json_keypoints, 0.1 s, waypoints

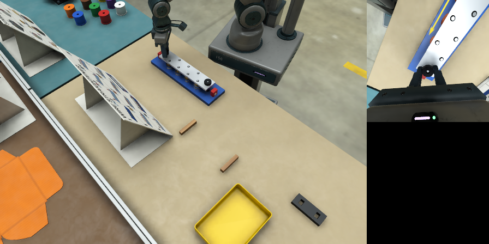R 328 -253 69, 0 1 -100, 92 39 0, 28. Base. Camera 1035 323 883, -45 -32 -83, -53 85 -4
{"arm": {"points": [328.0, -253.7, 188.7, 305.4, -262.3, 68.7, 350.0, -243.6, 68.7]}, "base": [0.0, 0.0, 0.000]}

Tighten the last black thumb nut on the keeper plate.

{"arm": {"points": [327.9, -253.7, 188.4, 318.0, -252.5, 68.4, 338.0, -253.4, 68.4]}, "base": [0.1, -0.1, 0.001]}
